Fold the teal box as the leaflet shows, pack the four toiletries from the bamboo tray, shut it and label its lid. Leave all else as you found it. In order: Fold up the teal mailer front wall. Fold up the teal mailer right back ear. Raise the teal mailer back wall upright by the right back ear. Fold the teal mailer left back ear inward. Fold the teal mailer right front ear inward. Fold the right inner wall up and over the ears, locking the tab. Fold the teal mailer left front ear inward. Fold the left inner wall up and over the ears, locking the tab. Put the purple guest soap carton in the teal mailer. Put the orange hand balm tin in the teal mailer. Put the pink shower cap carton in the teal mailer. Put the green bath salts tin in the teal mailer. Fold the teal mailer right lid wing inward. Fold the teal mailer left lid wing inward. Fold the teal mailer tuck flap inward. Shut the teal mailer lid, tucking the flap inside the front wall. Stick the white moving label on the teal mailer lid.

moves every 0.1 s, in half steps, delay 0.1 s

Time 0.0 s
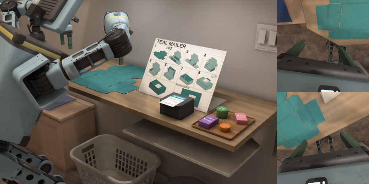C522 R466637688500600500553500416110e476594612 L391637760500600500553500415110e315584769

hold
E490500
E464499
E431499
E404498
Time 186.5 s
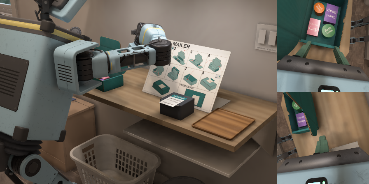C522 R488648711470590533574500568000e520606618 L423667745534587463426501433076e333625737

L499528502
hold
hold
hold
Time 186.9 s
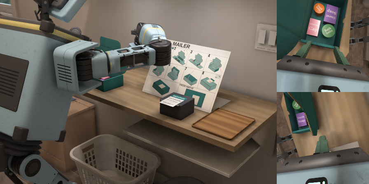C522 R488648711470590533574500568000e520606618 L423667745535586462426500433075e333626737

R484500511504502505500 L497530501
R468500518507502507510 L497532501
R468502510507502507500
R473502497507502507523
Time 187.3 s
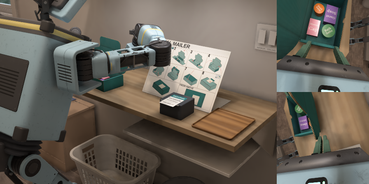C522 R483648713468587536574500567010e520607618 L423667745535585462426500433075e333626737

R482502496509500508500
R482500503511498509520
R479500511511500512500
R475502517514500516511 L499532502
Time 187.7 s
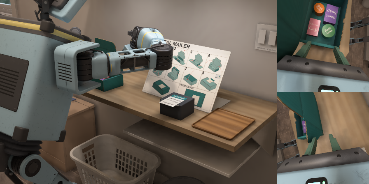C522 R479648712463582543575499567044e521610615 L423667745535585461426500433075e333626737

R473504524517500515500
R474504526517500515500
R473504528517500515500
R472504530515500514488
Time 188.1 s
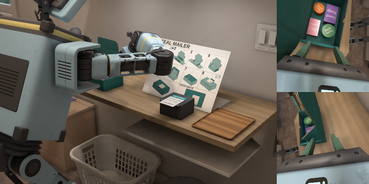C522 R474648716454572552574500567053e521615614 L423667745535586461426500433075e333626737

R475504532513500510500e494514510
R478502531511502509474
R485502528507502507500
R492504524504500505500
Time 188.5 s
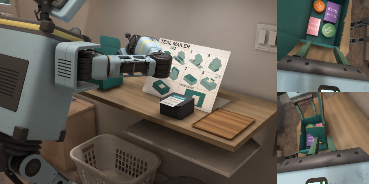C522 R468648721448563558575500567020e520619616 L423667746535586462426500433075e333626737

R495502516
hold
hold
R501502506500502500491
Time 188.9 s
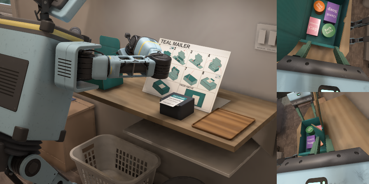C522 R467648723447562558574500567019e519620618 L423667746535586462426500433075e333626737

R501502506500502500491
R501502506500500500492
R502502504500500500495
hold
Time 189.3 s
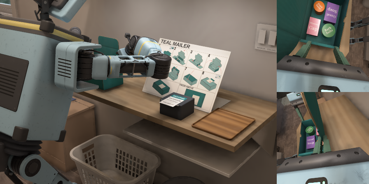C522 R467648723447561559574500567006e519621618 L423667746535586462426500433075e333626737

hold
hold
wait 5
R505502508
hold
